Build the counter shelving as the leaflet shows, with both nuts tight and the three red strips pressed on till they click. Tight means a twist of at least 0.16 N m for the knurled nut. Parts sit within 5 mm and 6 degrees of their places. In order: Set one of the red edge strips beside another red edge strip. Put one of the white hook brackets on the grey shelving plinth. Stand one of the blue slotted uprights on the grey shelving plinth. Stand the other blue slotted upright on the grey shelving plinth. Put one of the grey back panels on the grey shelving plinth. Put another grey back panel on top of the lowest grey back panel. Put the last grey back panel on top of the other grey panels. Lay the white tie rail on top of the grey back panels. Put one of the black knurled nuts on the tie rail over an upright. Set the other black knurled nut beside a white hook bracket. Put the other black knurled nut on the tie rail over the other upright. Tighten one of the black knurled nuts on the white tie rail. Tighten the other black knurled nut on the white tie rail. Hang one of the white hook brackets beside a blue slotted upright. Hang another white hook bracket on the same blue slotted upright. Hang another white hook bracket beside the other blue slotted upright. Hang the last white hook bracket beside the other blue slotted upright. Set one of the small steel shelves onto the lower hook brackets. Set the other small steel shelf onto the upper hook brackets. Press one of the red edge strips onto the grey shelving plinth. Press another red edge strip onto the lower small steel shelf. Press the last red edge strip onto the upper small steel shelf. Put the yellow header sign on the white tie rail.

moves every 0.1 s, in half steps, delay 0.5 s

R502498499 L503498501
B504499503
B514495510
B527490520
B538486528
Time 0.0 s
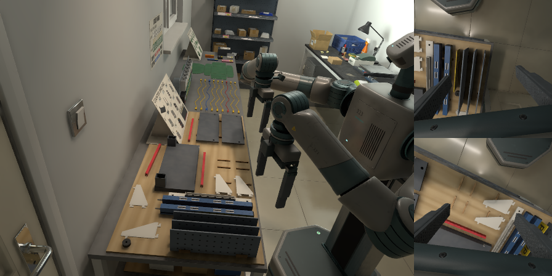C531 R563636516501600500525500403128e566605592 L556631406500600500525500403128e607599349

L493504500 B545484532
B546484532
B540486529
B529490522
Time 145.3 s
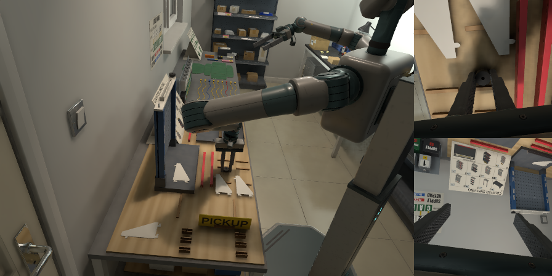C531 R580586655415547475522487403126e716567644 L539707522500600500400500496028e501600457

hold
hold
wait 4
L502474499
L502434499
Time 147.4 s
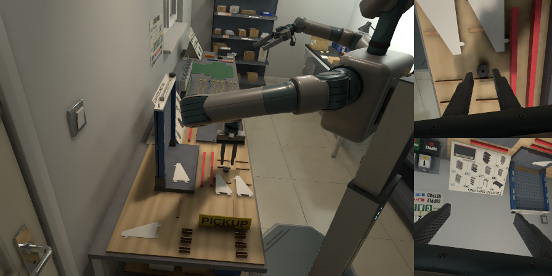C531 R579586655415547475522487403126e716567644 L539696522500600500400500496038e499594455

B507486568
B508485575
B509484579
B509483582
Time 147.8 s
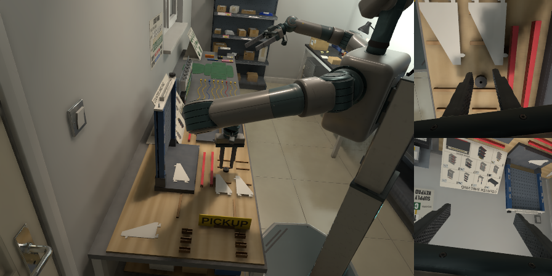C531 R565586650418546467531487406126e705567650 L537696513500600500401500487038e503594445

B509483582
B509484581
B509484579
B508485574
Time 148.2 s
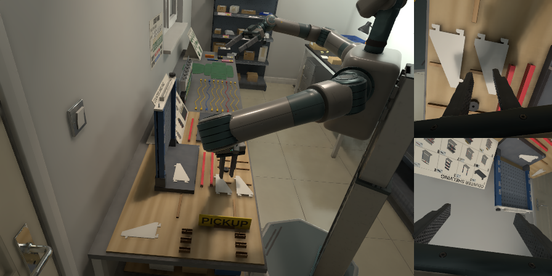C531 R537586634426546451549487414126e676567661 L536696495500600500405500468038e516594422

B507486567
L502498499 B506488559
B505490550
B504492539
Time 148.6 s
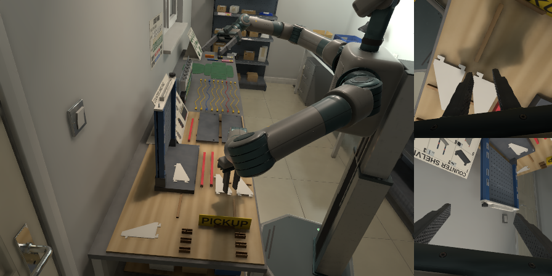C531 R508586609440546435568487427126e637567668 L540696473500600500415500447038e537594398

B503494527
B502497515
B504499505
B512500500
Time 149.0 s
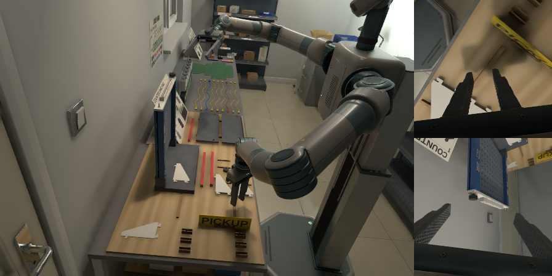C531 R490586584453547425580487441126e604567666 L547696457500600500427500432038e559594381

B521500499
B523500499
B516500500
hold
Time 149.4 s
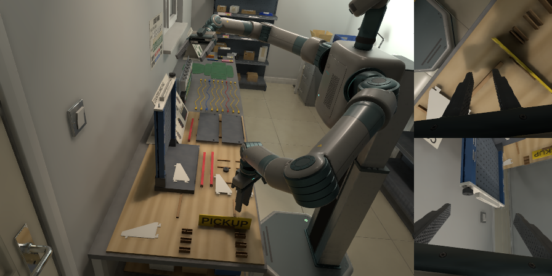C531 R484586575458547422584487447126e590567663 L550696451500600500432500427038e569594376

hold
hold
hold
hold
